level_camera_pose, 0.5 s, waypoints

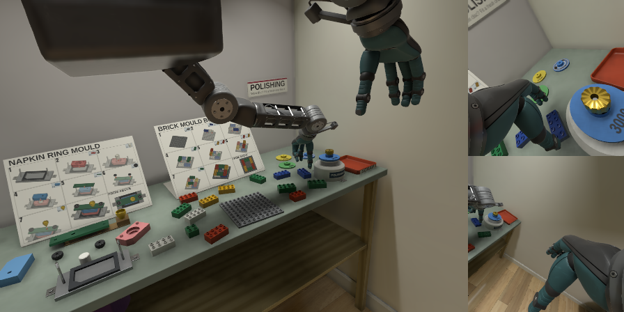R 262 76 452, 0 100 0, 87 0 50, 96, tips 15 -12 123, 21 106 124, 4 106 125, -13 107 122. L 256 369 951, 1 100 -1, 20 -2 -98, 78, tips 15 0 125, 24 -93 126, 6 -93 125, -10 -40 66. Base. Camera 430, -3 32 95, 100 9 0
R565519363500600500587500550096t500500500i500500500m500500500r500500500 L564592488501600499520498402078t500500500i500500500m500500500r500500500 B500500500

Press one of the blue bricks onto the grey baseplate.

L564596488501600499522498402078t500499500i500499500r500500499
